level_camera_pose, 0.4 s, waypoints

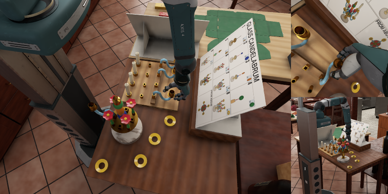R 91 702 439, -59 80 13, 78 60 -17, 54, tips 15 13 125, 24 81 125, 7 81 125. Base. Camera 799, -4 86 52, 100 5 0
R523675360441580513578560483054t500500500i500500500m500500500 B500500500

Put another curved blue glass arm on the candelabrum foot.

R523675360441580513578560483041t500507500i500493500m500493500
